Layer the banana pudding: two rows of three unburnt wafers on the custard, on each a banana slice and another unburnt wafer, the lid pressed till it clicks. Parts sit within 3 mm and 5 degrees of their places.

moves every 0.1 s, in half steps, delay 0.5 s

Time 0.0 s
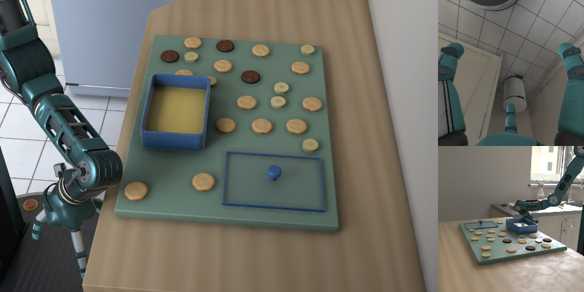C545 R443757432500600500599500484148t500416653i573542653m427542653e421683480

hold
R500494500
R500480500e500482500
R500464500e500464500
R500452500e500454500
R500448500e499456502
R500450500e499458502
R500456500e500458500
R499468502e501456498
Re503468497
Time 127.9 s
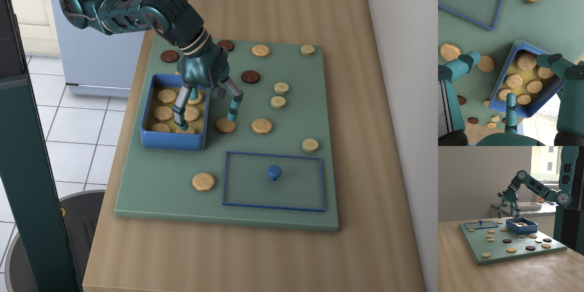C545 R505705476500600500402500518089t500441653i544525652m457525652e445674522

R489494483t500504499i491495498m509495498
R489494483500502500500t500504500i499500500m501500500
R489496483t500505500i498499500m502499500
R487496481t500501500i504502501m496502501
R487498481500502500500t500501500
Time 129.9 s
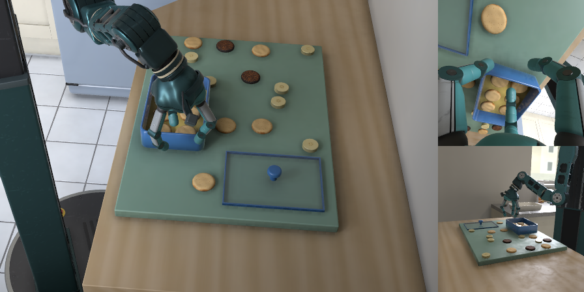C545 R494707461500600500403500523060t500461652i533519652m467519652e447674518

R502516501
R502526501
R502532501
R499532502
R499526502
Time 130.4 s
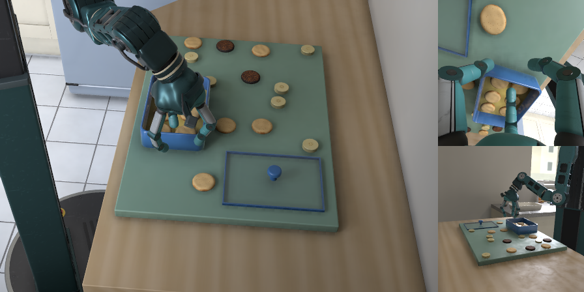C545 R494708461500600500403500523060t500461652i533519652m467519652e447674518

R500518500
R501510498
hold
hold
R502500501
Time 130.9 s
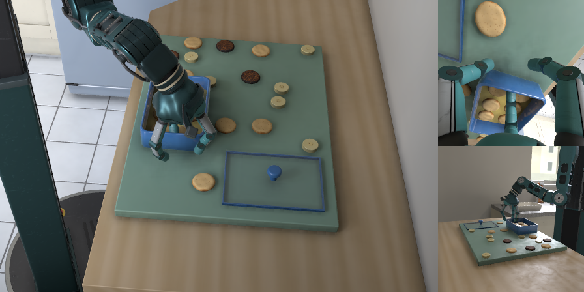C545 R494715461500600500403500523060t500461652i533519652m467519652e446674520

R502500504
R503500505
R505500504
R503500503
R503500503
hold
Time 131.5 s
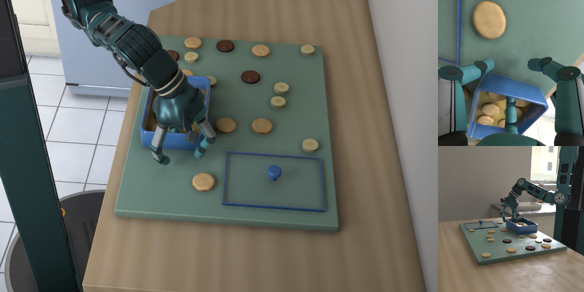C545 R495717461500600500403500523060t500461652i533519652m467519652e445674521

hold
hold
hold
hold
hold
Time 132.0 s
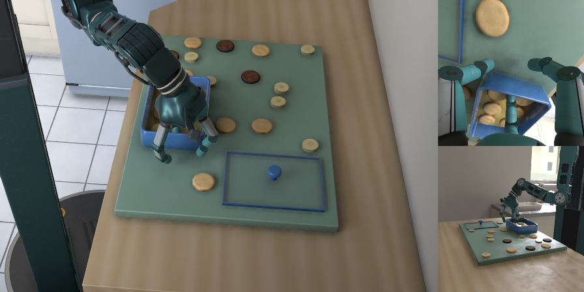C545 R495717462500600500403500523060t500461652i533519652m467519652e445674521

R498500499
R497498497
R497494497
R497488497
R498480499
R498470499
R498462499
R498460496
R500468497
R498478499
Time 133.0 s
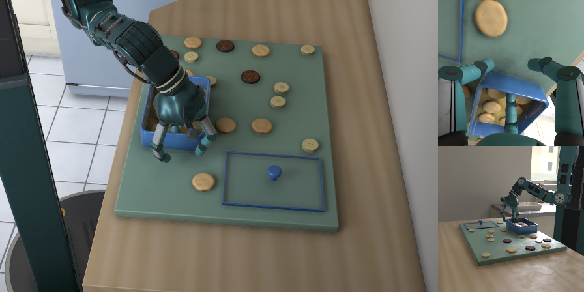C545 R495715461500600500403500523060t500461652i533519652m467519652e445674521

hold
R500496500
hold
hold
R498500509t500502500i498499500m502499500
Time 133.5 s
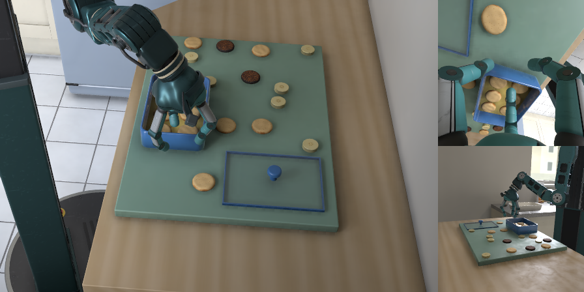C545 R494707461500600500403500523060t500461652i533519652m467519652e447674518

R497498519t500505500i496498500m504498500
R496496533501500498500
R494494545503500497500t500505500i496498500m504498500
R491488558505500494500t500501500i498499500m502499500
R487486568506500492500t500505499i494496498m506496498
R487484578508500491500t500501500i499500500m501500500
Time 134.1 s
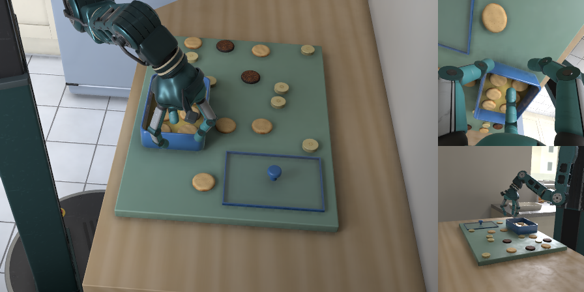C545 R494706462500600500403500523058t500462652i533519652m468519652e447674518

R487486581508500491500t500504499i496498499m504498499
R488494576508500491500t500499501i501501501m499501501
R489504566506500492500
R493516549504500495500
R496524533503500497500
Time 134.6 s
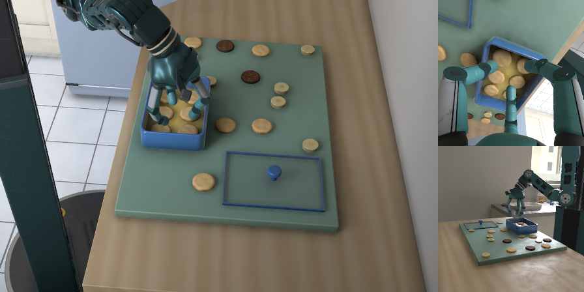C545 R492703476505600504403504523045t500469652i527515652m474515651e442674527

R497524516
R499516504
R500508500
hold
hold
